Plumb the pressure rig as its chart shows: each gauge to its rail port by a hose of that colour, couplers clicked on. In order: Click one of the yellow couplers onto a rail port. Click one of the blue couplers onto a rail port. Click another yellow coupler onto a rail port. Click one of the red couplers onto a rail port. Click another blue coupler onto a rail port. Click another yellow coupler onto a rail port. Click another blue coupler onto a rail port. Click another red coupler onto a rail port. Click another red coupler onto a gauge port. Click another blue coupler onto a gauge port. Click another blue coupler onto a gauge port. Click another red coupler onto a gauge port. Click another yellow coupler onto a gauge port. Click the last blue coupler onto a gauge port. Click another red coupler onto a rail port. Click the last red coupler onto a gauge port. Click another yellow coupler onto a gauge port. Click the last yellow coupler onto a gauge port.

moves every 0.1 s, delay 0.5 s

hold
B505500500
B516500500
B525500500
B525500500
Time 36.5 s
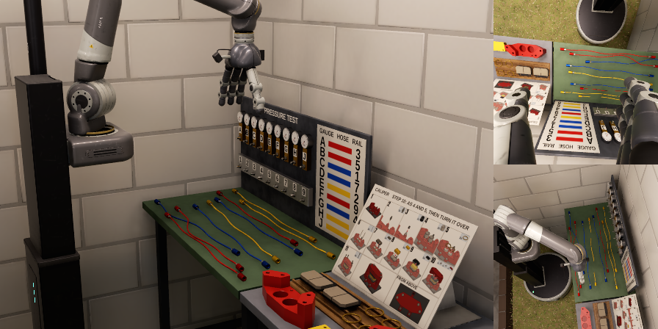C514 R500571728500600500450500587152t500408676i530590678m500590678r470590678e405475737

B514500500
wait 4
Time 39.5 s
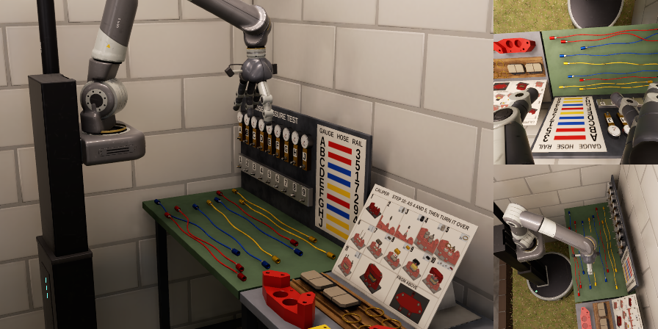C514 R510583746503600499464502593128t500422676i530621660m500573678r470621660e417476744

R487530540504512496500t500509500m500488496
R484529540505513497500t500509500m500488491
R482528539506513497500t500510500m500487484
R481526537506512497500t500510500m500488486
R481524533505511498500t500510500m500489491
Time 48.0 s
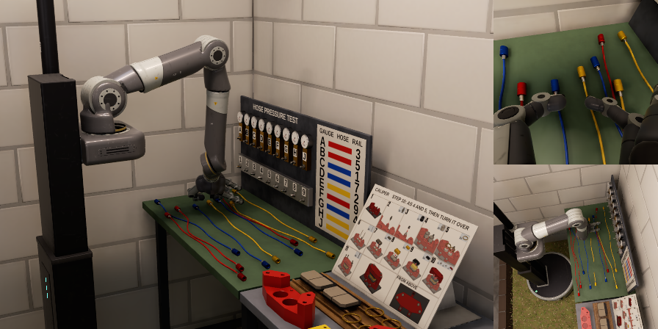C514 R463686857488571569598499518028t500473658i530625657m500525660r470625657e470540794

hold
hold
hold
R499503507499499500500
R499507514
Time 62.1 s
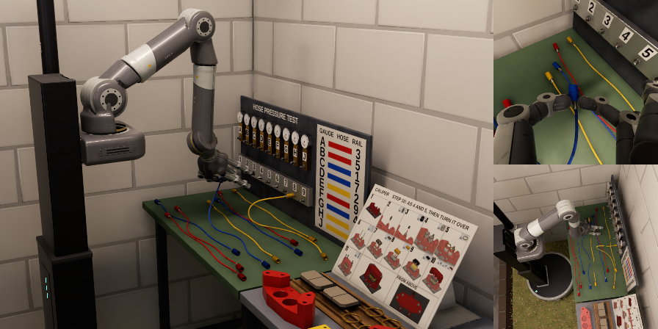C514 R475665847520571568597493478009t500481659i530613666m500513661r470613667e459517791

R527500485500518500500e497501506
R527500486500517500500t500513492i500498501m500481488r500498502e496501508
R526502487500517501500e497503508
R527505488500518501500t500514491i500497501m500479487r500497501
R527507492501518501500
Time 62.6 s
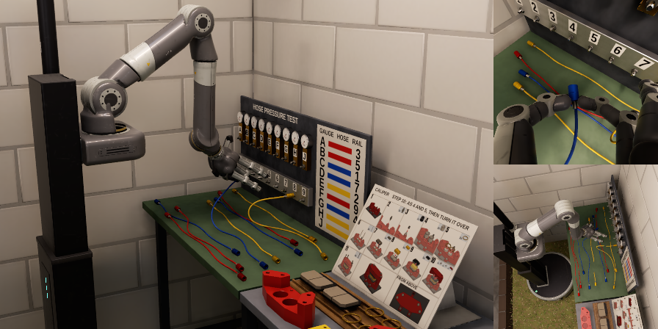C514 R492662838542571557583496444009t500481659i530609669m500513661r470609669e459514789

R527510497501517500500
R527514501500516500500t500516491i500498501m500478486r500499501
R525516504500515500500t500516490m500477485r500498501
R519514505500512500500
R512510504500507500500t500517489i500498502m500476484r500497502
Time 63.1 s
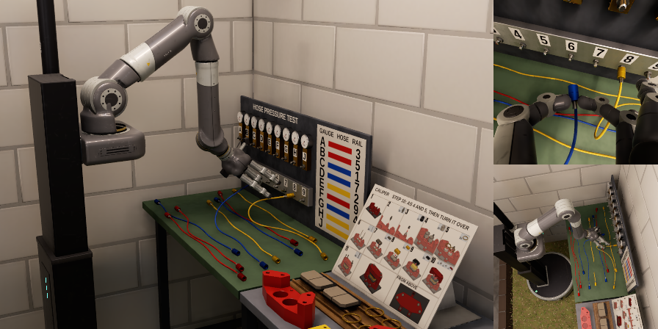C514 R508663830557572540559499419009t500481659i530606671m500513660r470606671e458516791

R505505503499503500500
Ri500497502m500474483r500498501
hold
Rt500518488m500473482r500498501
R501500500t500519488i500497501m500473481r500498501
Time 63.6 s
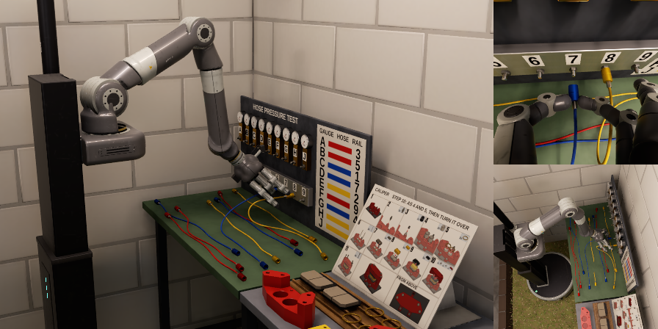C514 R521670830565572525535501406009t500481659i530603672m500513661r470603672e458525800

R503500500501499499500
R505499500501498498500t500520487i500497501m500472480r500497501
R506499501500498498500t500520486m500471479r500497501
R506500502500499499500
R507500503i500498501r500498501
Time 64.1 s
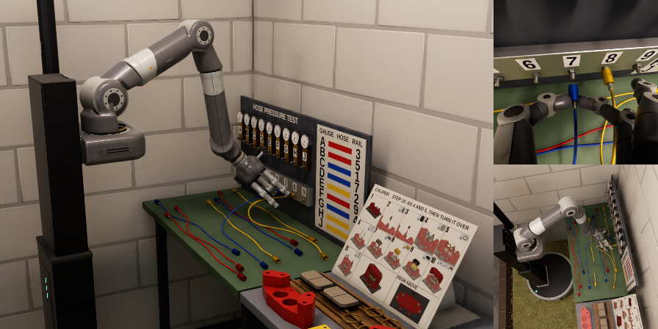C514 R523672831566572521531500405009t500481659i530600674m500513661r470600674e457526802

R508500503
R509499503
R511498504
R513498505
R516498506
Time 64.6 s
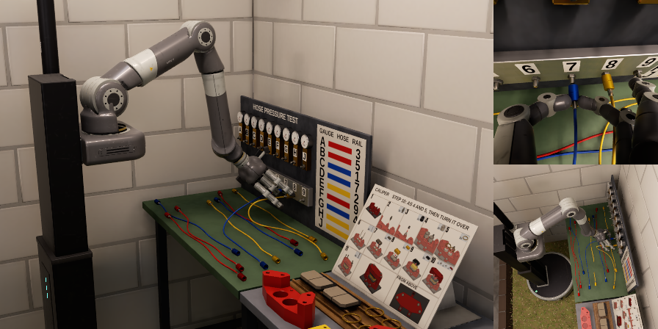C514 R526672832567570523533500406009t500481659i530597675m500513661r470596675e459527801

hold
hold
R508499502
R504499501
R504499500
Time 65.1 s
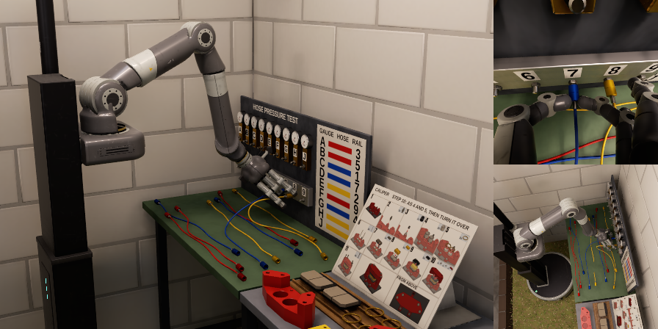C514 R528672833567571523533500406009t500481659i530595676m500513661r470595676e459528801

hold
R504499501
hold
R503499500
R500499499
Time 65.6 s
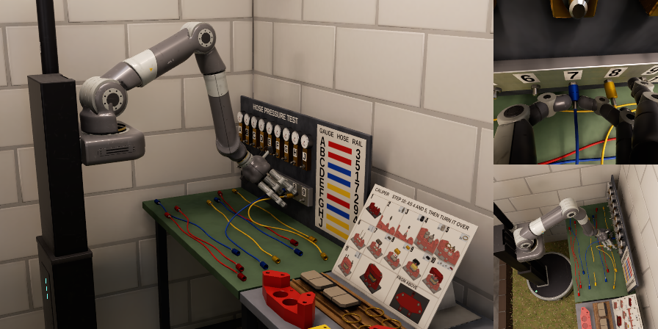C514 R529672834567571524533500406009t500481659i530595676m500513661r470595676e459528801

R497499497t500515491m500476485
Rt500505497m500491496
R498500498t500499500m500501500
R498499498t500498499m500503499
R498498498t500497499m500504499
R498496499t500495500m500506500e496496502
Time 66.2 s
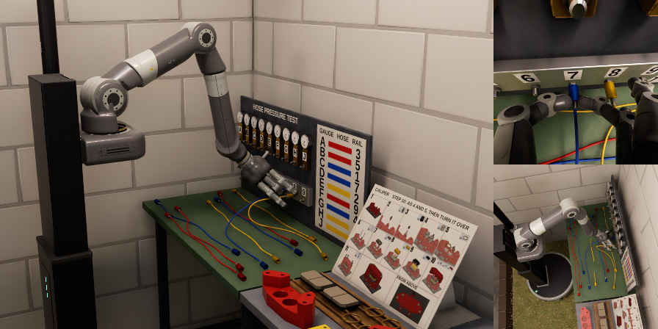C514 R529672834567570524533500406009t500481659i530595676m500513661r470595676e459528801

R495494499t500492500i500514493m500510500r500514493
R487490498500497500500t500495500i500520489r500517491
R478487498500494500500t500497499i500522486r500521488
R468488501499491500500i500515489r500517488
R461491505499487500500i500511491r500513490
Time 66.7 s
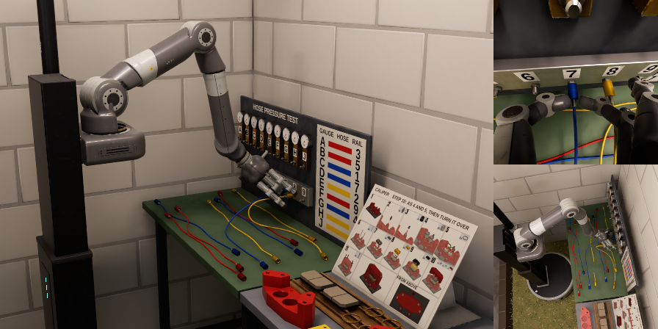C514 R528671833567570523533500406013t500479659i530595676m500515660r470595676e459528801

R459495507499484499500i500507494
R460499508500483499500
R463502510500483500500r500505496
R465505512499483500500i500501499r500504496e501503501
R469508514499483499500r500503497e502507504
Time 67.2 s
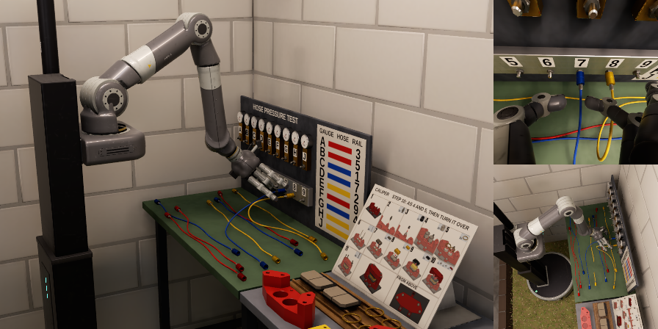C514 R516665832564571530544499410028t500473658i530618662m500524660r470619662e456521799

R472510515500483499500e505510503
R473512515500483500500i500501500e507512503
R474512515500482500500e506513504
R475513516500483499500e505513505
R476513516500483499500e505514505
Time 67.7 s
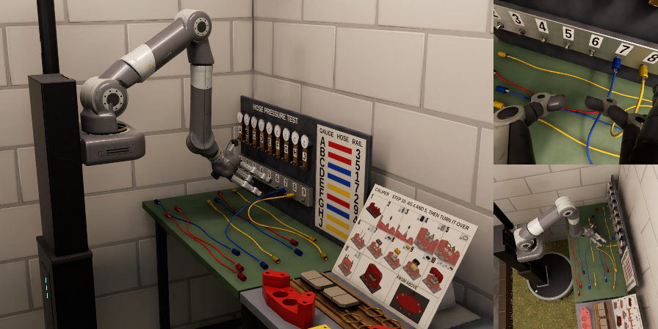C514 R496665837554570546567497426028t500473658i530624657m500524660r470623658e456518797

R476513516500483499500
R476513516499483499500
R476513517499483499500
R477512517500483500500
R478513516500483500500e499512509
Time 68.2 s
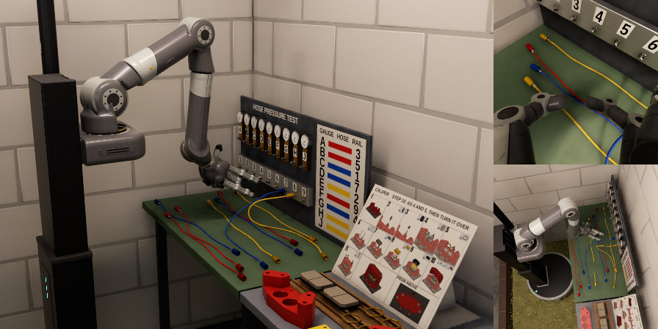C514 R479672847536570562589494455028t500473658i530625657m500524660r470625657e458525800

R482512516500483499500
R487512518499483499500
R494511518499483499500
R503511517500484500500
R511510516500486500500
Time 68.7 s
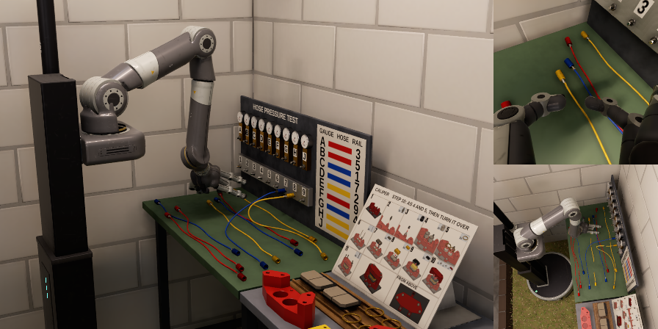C514 R465680856515570570599492486028t500473658i530625657m500524660r470625657e459532804

R514507512500489499500e503510502
R512503507500493499500
R506501503500496500500
hold
hold
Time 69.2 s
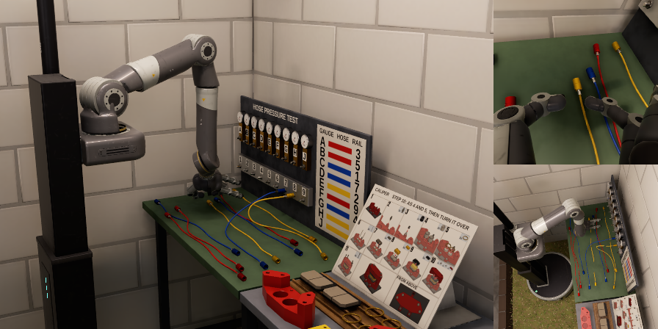C514 R460686865496570571598490516028t500473658i530625657m500524660r470625657e459539808

hold
R498505506
R496511510500501500500
R495516513
R495518513t500504500m500495499
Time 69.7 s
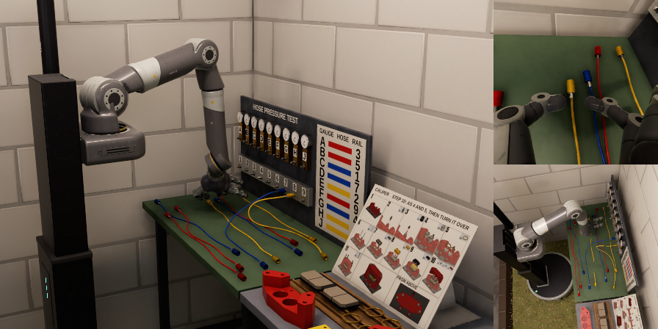C514 R465688868487570570595489528028t500473658i530625657m500524660r470625657e460542808

R497515509500501499500t500505500
R499510504m500495500
R499505501t500504500m500495500
Rt500503500m500495500
Rt500503500m500495500
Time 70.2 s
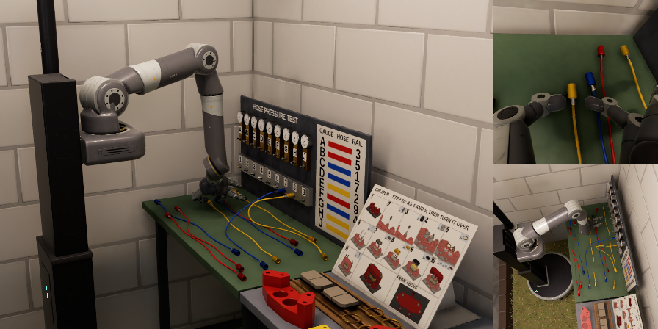C514 R463693872488570570596489527028t500473658i530625657m500524660r470625657e460547810

Rt500503500m500495500
Rt500504500m500495500
Rt500502498m500495497r500499501
Rt500509494i500496503m500485490r500494505
Rt500515489i500493506m500475482r500493506
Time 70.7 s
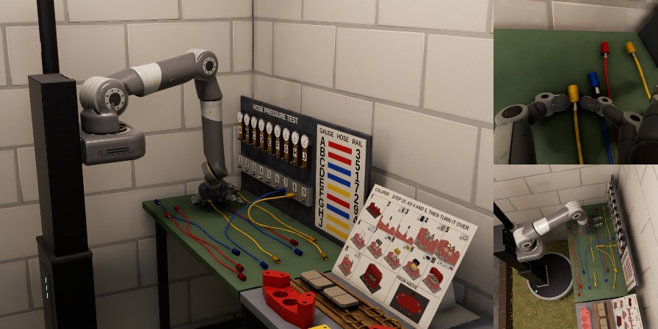C514 R462697875489570570596488527015t500479658i530625657m500517660r470625657e460552812

Rt500517489i500493506m500474483r500492506
R500499500t500519488i500492506m500473482r500492506
R499495500t500520487i500492506m500472482r500492506
R499488500i500492506r500492506
R500477499499503501500i500492505r500492505e494476498
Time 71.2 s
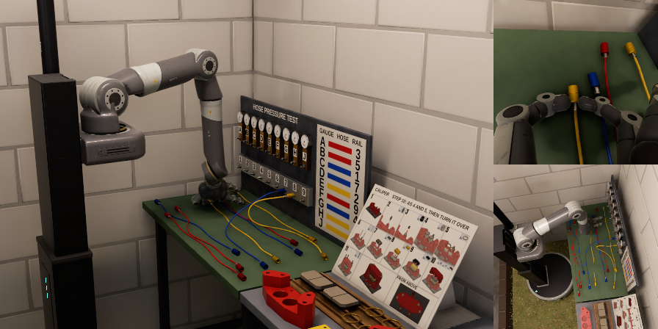C514 R462697875489570570596488526010t500480658i530624658m500513659r470623658e460551812

R501468499499506501500i500492505r500492505e490468498
R503466497500510501500i500492505r500492505e490467496
R506469494500513501500i500492505r500492505
R511476490500515501500r500492505
R515483487500517501500i500497502r500491504
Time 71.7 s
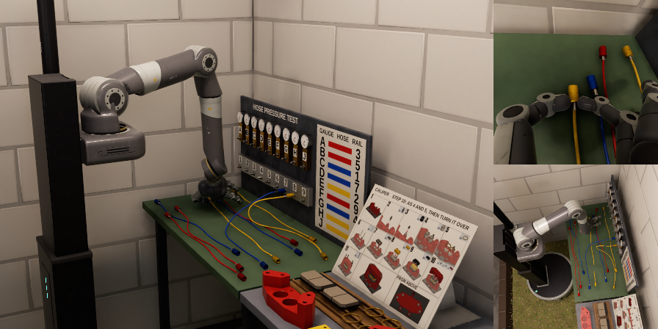C514 R462693875490570570596488526009t500480659i530611668m500513659r470613666e459549812

R518488485500518501500
R519490484501518501500r500495502
R520491483501517501500i500501499e497491497
R520492482500517501500e495491499
R520492483500517501500e495491498
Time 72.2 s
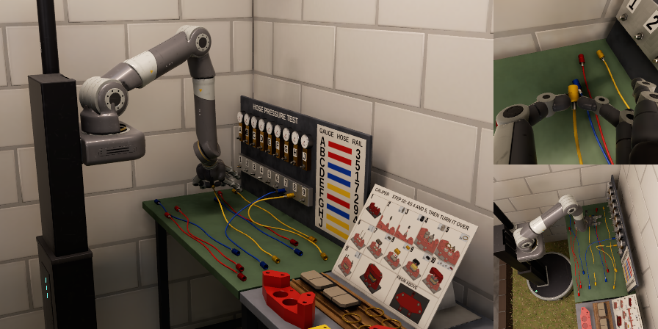C514 R466677871505571570600490502009t500480659i530600675m500513660r470601673e454532809

R521492483500517501500i500498500m500473482e495491498
R521492483500518501500
R521492483500518501500i500496501
R520492483500517501500t500520486i500496502
R521492483500517501500
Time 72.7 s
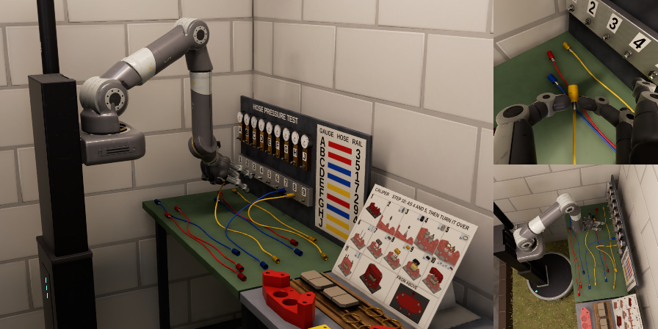C514 R478672862527571565595493469009t500480659i530601674m500513660r470595676e453525806

R521492484500518501500
R521493485500518501500
R522496486500517501500e490497508
R523498489500517501500e490500511
R523502493500518501500
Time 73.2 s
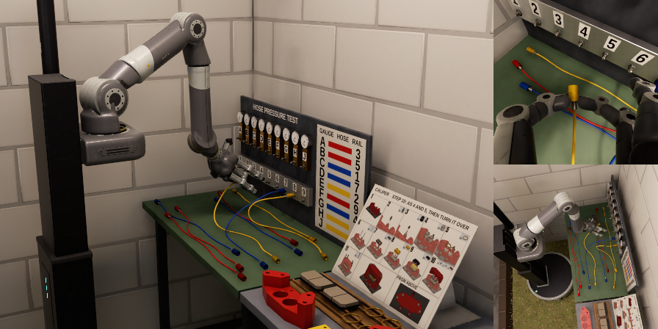C514 R489668853543572555581496442009t500480659i530597675m500513660r470595676e451521805

R524506495500518500500
R523511500500517500500
R522513503500515501500
R517512505500512501500
R511509504500508500500
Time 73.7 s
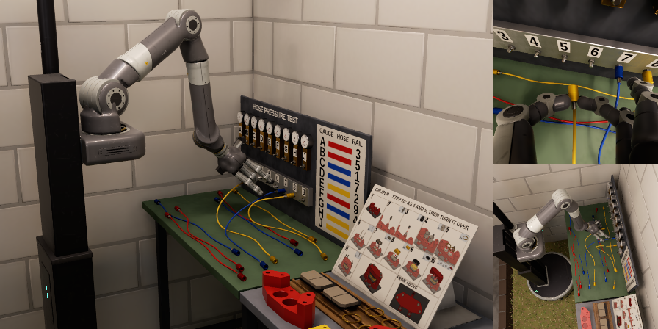C514 R504665845558573536554499416009t500480659i530595676m500513660r470595676e447518807

R505505502
hold
hold
hold
R501499500500498499500
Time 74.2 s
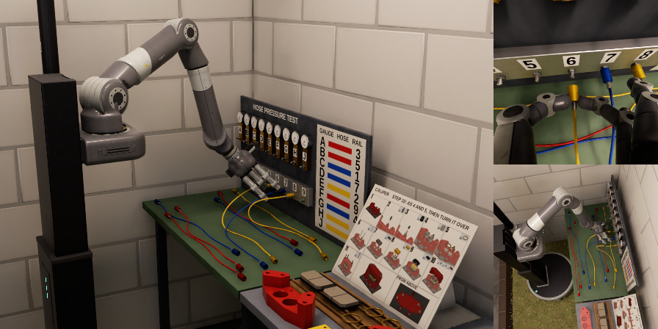C514 R515671846564574520529500404009t500480659i530595676m500513660r470595676e443526816

R502499499500496498500
R503499499501495498500
R503500500501495499500
R505500501500496500500t500521485m500474483
R505500502500498500500
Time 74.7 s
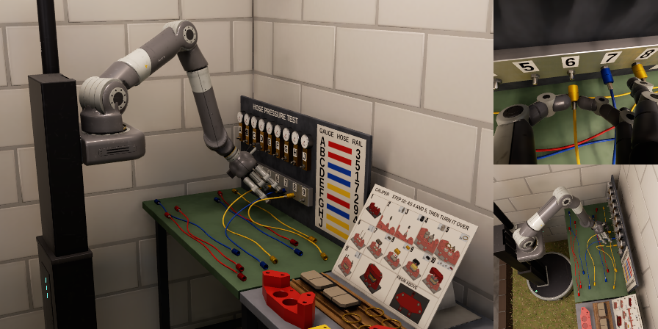C514 R516672846565573519528500404009t500480659i530595676m500513660r470595676e442528817

R506500503
R508499503
R509499504
R511499504
R513498505
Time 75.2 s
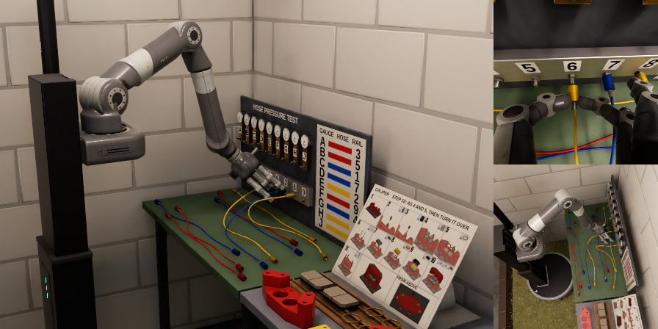C514 R518672846565572524535500407009t500480659i530595676m500513660r470595676e446528814

R515498507
R513498506
Rt500519488m500471480
R507498502
R504499501
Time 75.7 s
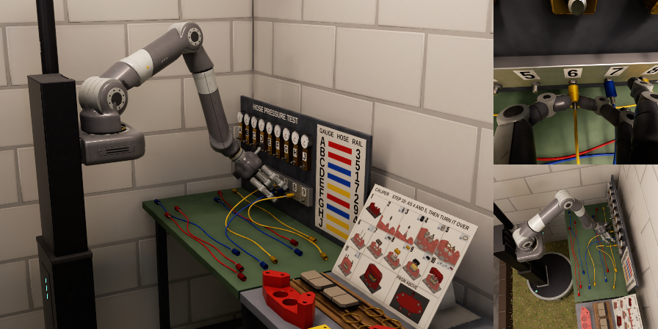C514 R521672848565572525536500407009t500481658i530595676m500513660r470595676e447529814

R503499501
hold
hold
R500499499
R498499498t500515491m500477486
